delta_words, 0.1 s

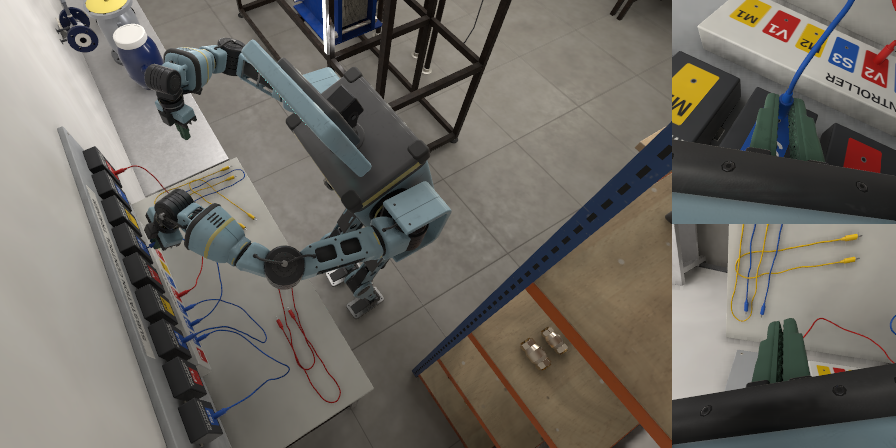R -483 986 849, -4 100 -7, 83 -1 -55, 2. L -515 1025 492, -54 84 -6, 50 26 -83, 12. Base. Camera 2128, -1 88 47, 100 1 0

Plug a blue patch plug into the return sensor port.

R right 0 open 4 L left 7 near 4 tipaway 0 close 12 B500500500
